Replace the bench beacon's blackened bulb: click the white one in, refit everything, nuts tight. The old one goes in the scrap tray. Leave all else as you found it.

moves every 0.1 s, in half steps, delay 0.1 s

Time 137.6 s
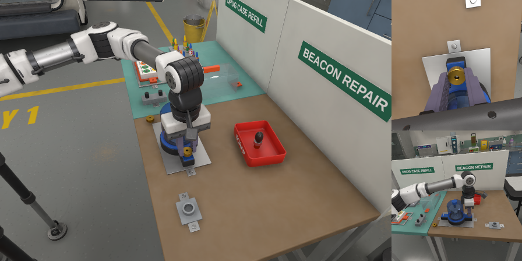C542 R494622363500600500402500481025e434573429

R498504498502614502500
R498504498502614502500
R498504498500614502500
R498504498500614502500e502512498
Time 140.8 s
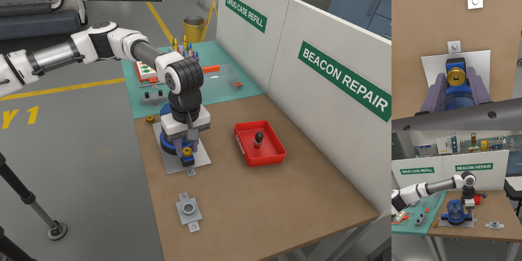C542 R494622363500600500415500448033e434573429

R500500500500388500500
R500500500500388498500e500498500
R500500500500388498500
R500500500498388498500
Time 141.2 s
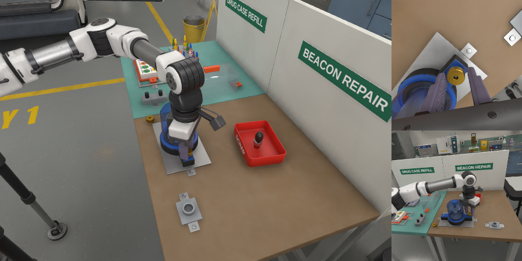C542 R494622363500600501480500402033e434571429

R500500500498388498500
R500500500500388500500
R500500502500388500500
R500500500500388500500
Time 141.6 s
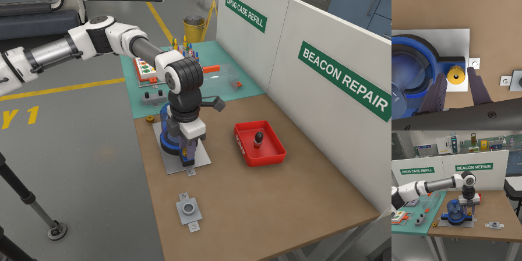C542 R494622363500600500560500420033e433569429

R500500500500388500500
R500498500500388498500
R500500500500388498500
R500500500498396500500e498490500
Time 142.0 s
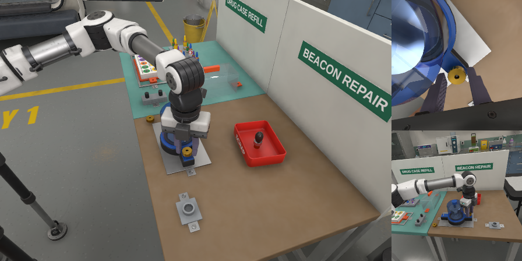C542 R494622363500600500600500490033e433565429

R500500500500434500500
R500500502500476500500
R500500500
R500500500500500500486
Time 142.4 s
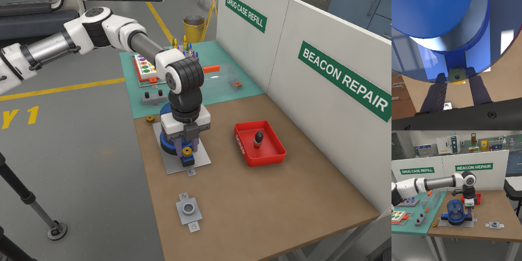C542 R494622363500600500592500539033e432563428

hold
hold
hold
hold
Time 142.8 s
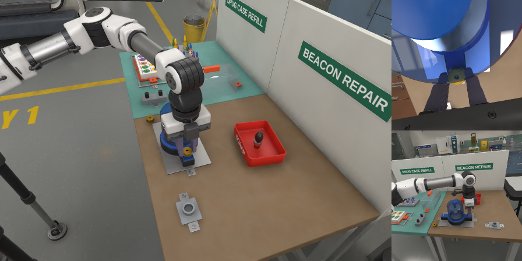C542 R494622363500600500592500540026e432563428

hold
hold
R498500500500500500490
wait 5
R498500500500546502500
R498500500500594502500
R498500498500612502500
